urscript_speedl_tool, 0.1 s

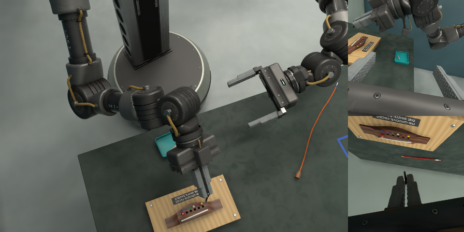R 74 743 98, 29 54 -79, 79 32 52, 6. L 175 734 313, -91 21 -35, -36 0 93, 110. Camera 868, 0 94 35, 100 0 0

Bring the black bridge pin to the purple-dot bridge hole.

speedl(in_tool([0.030, -0.066, 0.072, 0.58, 0.83, 1.68]), a=5) # right
rq_move(255) # right
speedl(in_tool([0.000, 0.000, 0.000, 0.00, 0.00, 0.00]), a=5) # left
rq_move(0) # left
